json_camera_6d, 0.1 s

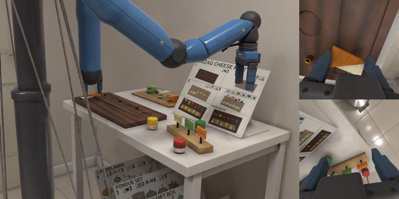R 348 -59 1308, -2 96 26, 13 26 -96, 94. L -298 -32 1861, -2 96 27, -81 15 -58, 71. Base. Camera 520, 2 -96 -26
{"right": {"position": [0.348, -0.059, 1.308], "rotation": [0.991, -0.013, 0.130, 0.129, 0.264, -0.956], "gripper": 0.094}, "left": {"position": [-0.298, -0.032, 1.861], "rotation": [0.593, 0.225, -0.773, -0.805, 0.145, -0.575], "gripper": 0.071}, "base": [0.000, 0.000, 0.000]}

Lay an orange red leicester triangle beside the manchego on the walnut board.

{"right": {"position": [0.349, -0.059, 1.308], "rotation": [0.991, -0.013, 0.130, 0.129, 0.263, -0.956], "gripper": 0.094}, "left": {"position": [-0.312, -0.032, 1.862], "rotation": [0.597, 0.229, -0.769, -0.802, 0.141, -0.581], "gripper": 0.070}, "base": [0.000, 0.000, 0.000]}
